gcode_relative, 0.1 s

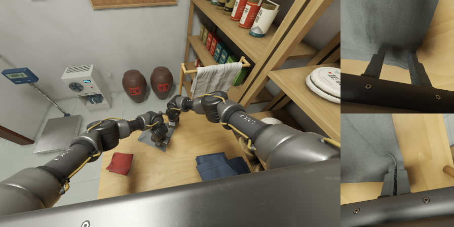R 592 -94 826, 21 0 -98, 95 -23 20, 2. L 442 0 818, 0 0 -100, -51 -86 0, 42. Base. Head -9 54. Camera 122 -11 1624, 58 -9 -81, -15 -99 0

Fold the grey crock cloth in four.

T1 G91 G1 X0.0 Y0.0 Z0.0 A0.0 B0.0 C0.0 S2.7
T2 G91 G1 X0.3 Y-0.6 Z-0.2
